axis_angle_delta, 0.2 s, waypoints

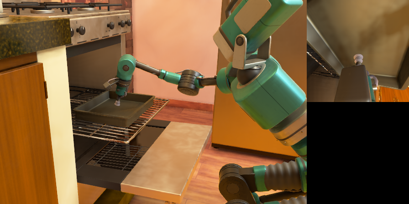R 659 -318 574, 27 -8 -96, -93 23 -28, 40. Camera 326 875 1006, 14 -94 -32, -99 -15 1

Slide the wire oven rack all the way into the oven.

position: -2.8 0.8 3.1; rotation: -0.15 -0.99 0.00 6.8
